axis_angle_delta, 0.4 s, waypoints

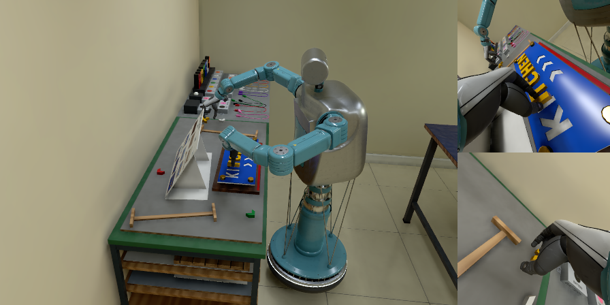R 560 -502 895, 0 1 -100, 98 -18 0, 26, tips 15 18 124, 15 76 126, 6 43 74. L 474 77 920, 0 0 -100, 18 98 0, 2, tips 15 -34 124, 17 -57 125, 7 -45 62. Base. Camera 649 1515 1820, -9 -86 -50, -100 9 2

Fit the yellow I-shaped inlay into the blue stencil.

right position: 3.3 -7.3 -0.8; rotation: -0.03 -0.03 -1.00 7.2; gripper: 2.7; thumb: 0.0 0.0 0.0; index: 0.0 0.0 0.0; middle: 0.0 0.0 0.0
left position: 0.1 -0.2 -0.7; rotation: -0.44 0.08 -0.89 1.1; gripper: 0.0; thumb: 0.3 -1.6 -0.5; index: 0.2 1.5 -0.6; middle: 0.0 0.0 0.0
base: 0.0 0.0 0.0
